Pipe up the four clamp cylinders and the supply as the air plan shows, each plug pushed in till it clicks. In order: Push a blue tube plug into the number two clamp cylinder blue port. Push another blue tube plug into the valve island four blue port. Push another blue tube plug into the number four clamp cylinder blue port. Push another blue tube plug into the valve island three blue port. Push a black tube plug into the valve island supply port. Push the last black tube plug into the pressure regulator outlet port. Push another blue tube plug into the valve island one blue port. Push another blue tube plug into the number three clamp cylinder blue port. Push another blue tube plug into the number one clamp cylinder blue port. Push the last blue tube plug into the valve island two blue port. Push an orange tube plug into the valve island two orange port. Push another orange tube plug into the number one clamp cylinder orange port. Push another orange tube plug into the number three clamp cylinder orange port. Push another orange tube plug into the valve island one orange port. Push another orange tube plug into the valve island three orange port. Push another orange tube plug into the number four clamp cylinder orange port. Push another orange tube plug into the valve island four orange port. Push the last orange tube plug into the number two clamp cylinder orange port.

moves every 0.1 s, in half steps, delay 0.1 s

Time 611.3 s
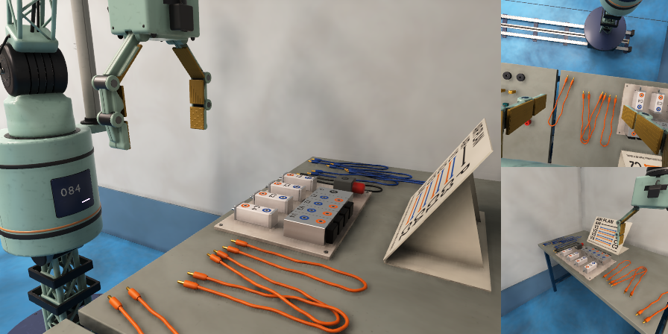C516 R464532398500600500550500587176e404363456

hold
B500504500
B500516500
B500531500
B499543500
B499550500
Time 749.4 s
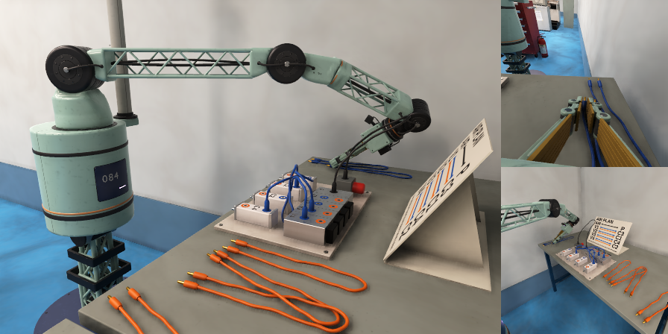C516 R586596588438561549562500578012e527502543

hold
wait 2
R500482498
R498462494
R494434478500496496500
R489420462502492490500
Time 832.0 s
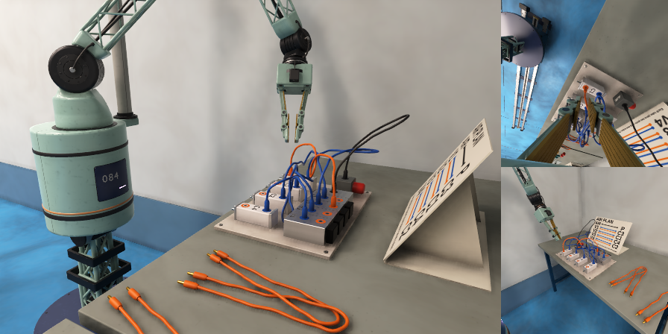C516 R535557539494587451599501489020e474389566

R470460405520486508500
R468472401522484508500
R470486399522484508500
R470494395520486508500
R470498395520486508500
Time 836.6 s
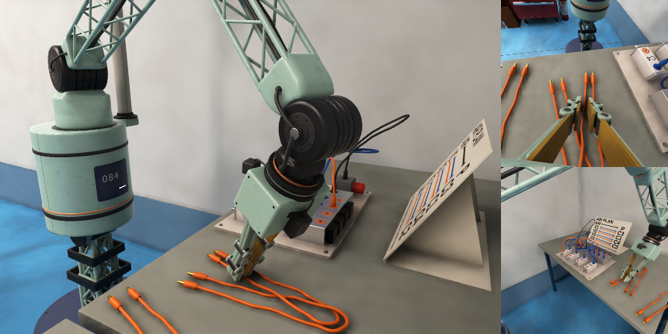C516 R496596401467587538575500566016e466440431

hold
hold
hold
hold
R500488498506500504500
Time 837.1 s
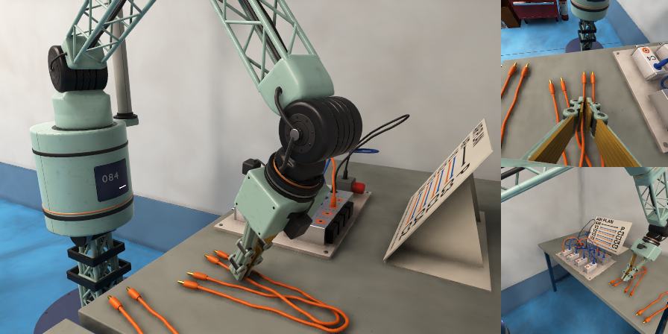C516 R496596401467587538575500566004e466440431

R500476496512498510500
R500468492518492512500
R496466488522486512500
R488472480524478506500
R479484474524472500500
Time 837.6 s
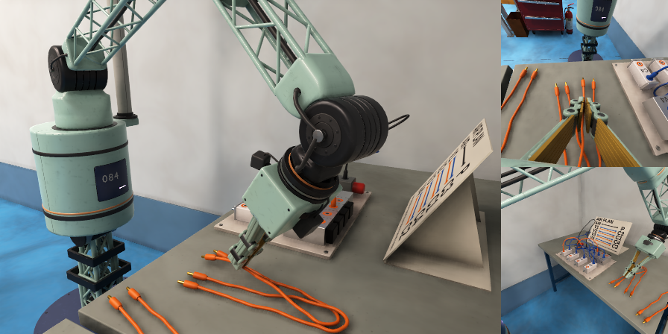C516 R496588398458578546568494573004e468449428

R477494470520470496500
R477504470516470494500
R482510476514472492500
R488514484514476490500
R494514490510484490500
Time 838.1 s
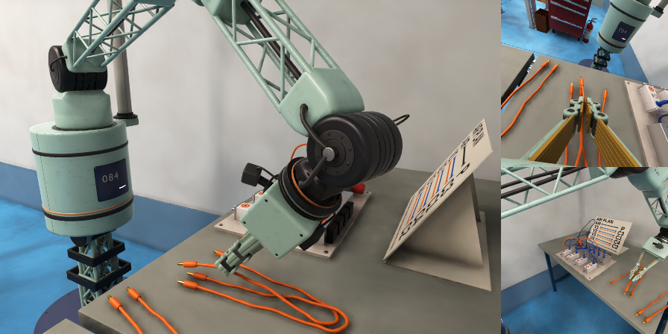C516 R491589392452574547549479585004e468456424

R496512494506490492500
R498506498
hold
R500500500
hold
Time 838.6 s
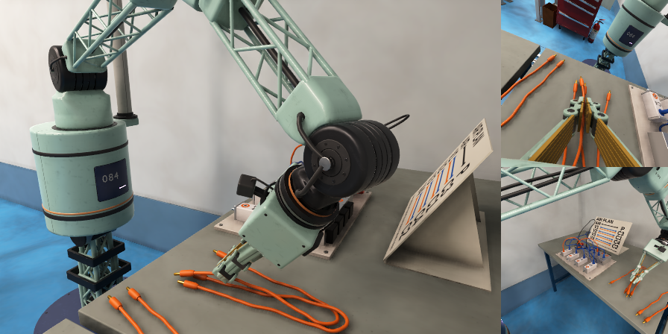C516 R490591391452575546542473587004e467458423

hold
hold
R498510500498500494500
R498520500496500488500
R498520500494500486500
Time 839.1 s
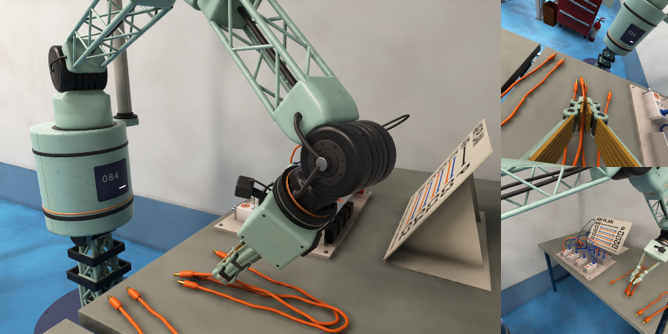C516 R490592391454576546541473587004e467457423

R498514500494502486500
R494506494494506490500
R492500486494512494500
R490500484486514500500
R492502488476514506500
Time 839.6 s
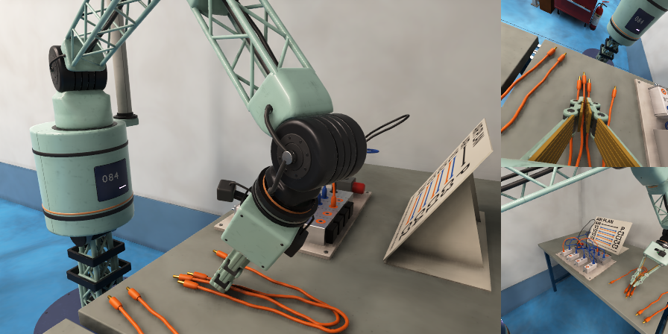C516 R488595389462582544544474586004e463450422

R496502494468512511500
R500502498468508513515
R500500500480504508509
hold
R498498500498498500500
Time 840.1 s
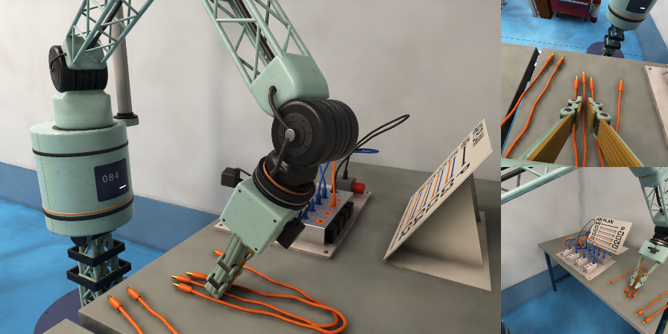C516 R487595388460587530553496584014e464442428

hold
hold
hold
R500484500
R498464500500500502500
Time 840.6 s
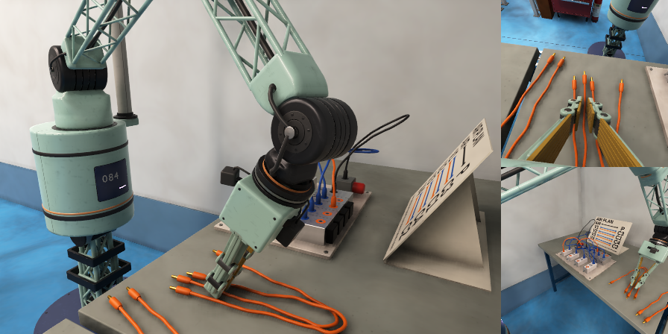C516 R487595388460587529553496585014e464441428

R492450498504496512500
R484452498510492522536
R476470498515490530500
R470486499515488536500
R470498499515486538500
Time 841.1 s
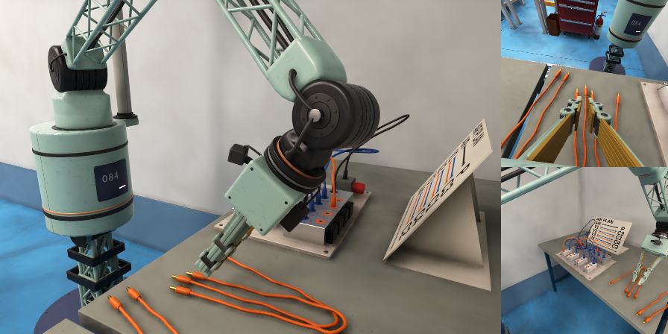C516 R483584388446578532548498588019e466443429

R470498501517486538500
R472498501515486536500
R476500500513488534500
R480500502511490528500
R486502500508492520500
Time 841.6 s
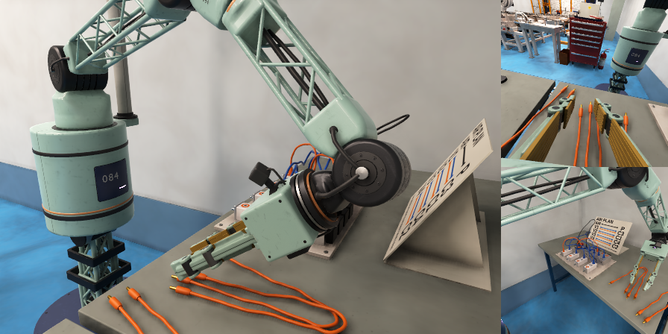C516 R476583387423555532539500592050e474463427

R490504500504494512500
R496502500502496508500
hold
hold
hold
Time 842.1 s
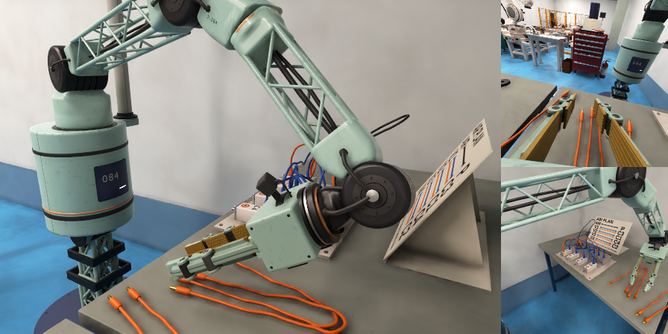C516 R474584387418548531535500594050e477471427

hold
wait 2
R498516500500500498472
R498532498498500496500
R500538498498500496500
R500532500
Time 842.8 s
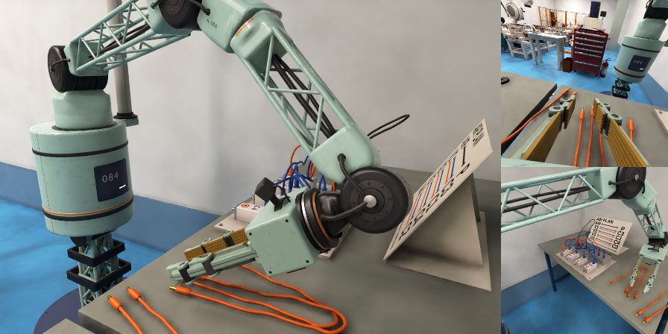C516 R474587387418549531535500594041e477472427

R500530500
R500528500
R500520500
R500514500
R500510500
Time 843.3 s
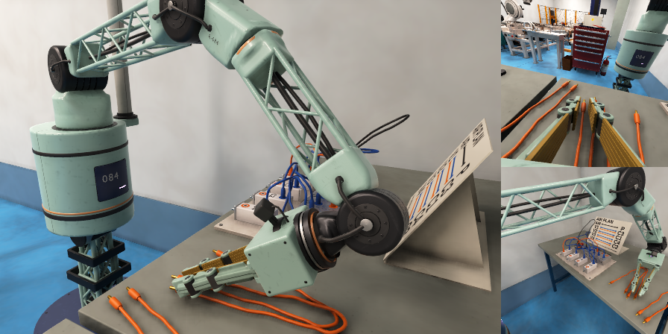C516 R474595387419550531535500594022e478478426

hold
hold
R500500500500500500478
hold
hold
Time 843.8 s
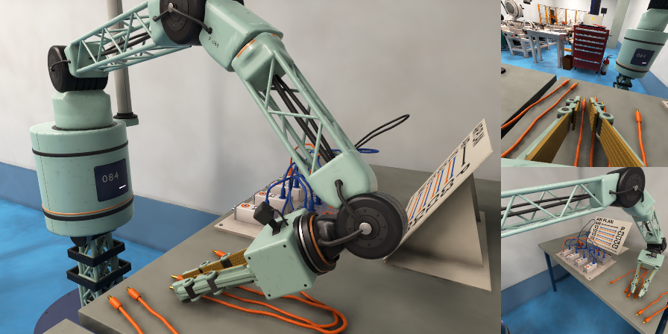C516 R474596387419550531535500594020e478479426

hold
hold
hold
R500482500
R502460500498500498500
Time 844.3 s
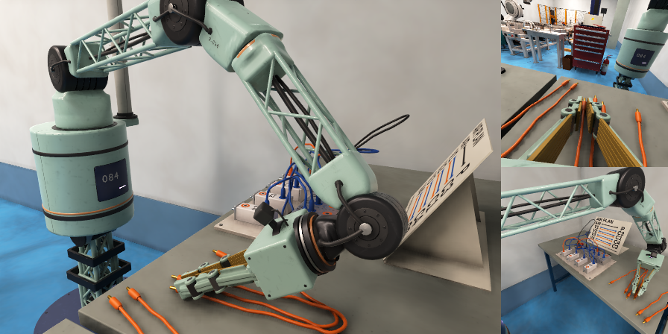C516 R474596387419550531535500594011e478479426

R506428500496500496500
R512404502496498494500
R524396504492494490500
R534400507488490488500
R540410509484486484500
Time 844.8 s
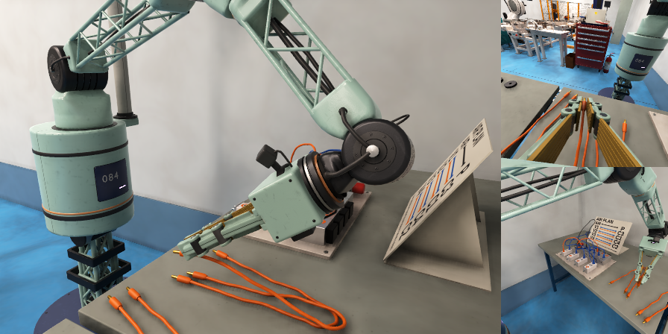C516 R478574388421556525532503595011e476459431

R540420509480482482500
R536428509480480478500
R532436511480478476500
R528438511479478474500
R530438511481478474500
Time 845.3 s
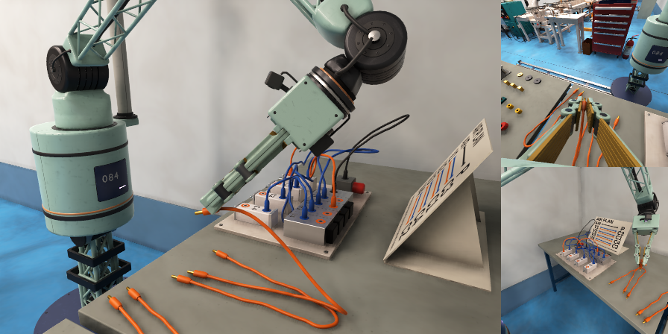C516 R488553391432573497515518597011e472420453

R530440511483478472500
R528444513483478472500
R528454525485476472500
R531464535487476472500
R529478547491474472500
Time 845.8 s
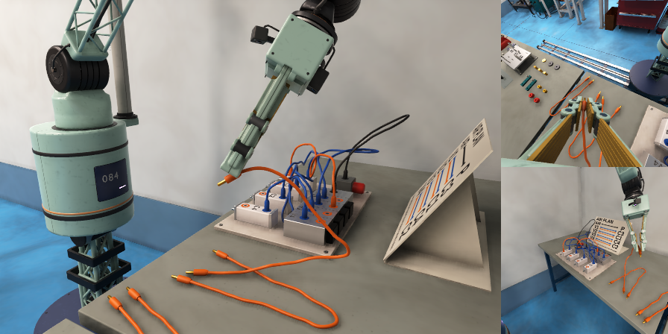C516 R495541396452584474500530595011e462397469

R529490557495472472500
R529498563497472474500
R531504569499474474500
R529508571503474472500
R529508573505474470500
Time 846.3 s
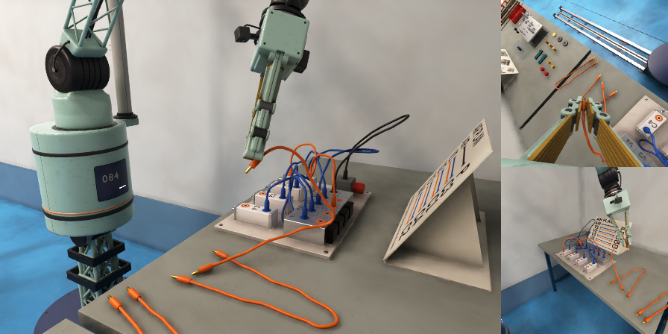C516 R503539412481590460484538591011e451379487

R529508571509474470500
R529510571511476470500
R531512571513476470500
R531512571515478470500
R529514569517478468500
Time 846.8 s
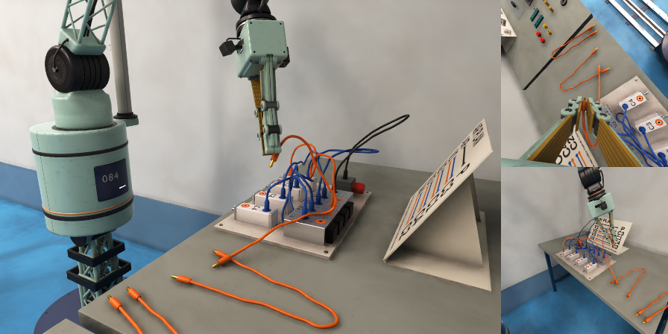C516 R512542432515592464473539588011e440369497

R527518569519480468500
R517524574521482470500
R506536580523482470500
R490548578525486470500
R472558581529490471500
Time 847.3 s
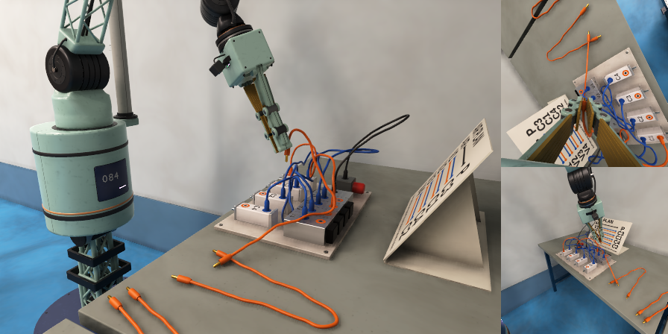C516 R517546452543589483468532589011e434366496

R464556579534492475500
R458556581536492481500
R460560583532492491500
R462564583526492499500
R473570569520492508500
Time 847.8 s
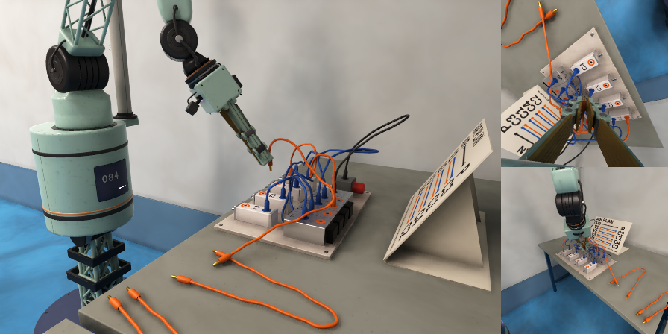C516 R507560475558581507468515594011e440374482

R487572548514492512500
R499562526512494514500
R502544510510496512500
R502524500506498508500
R502512498
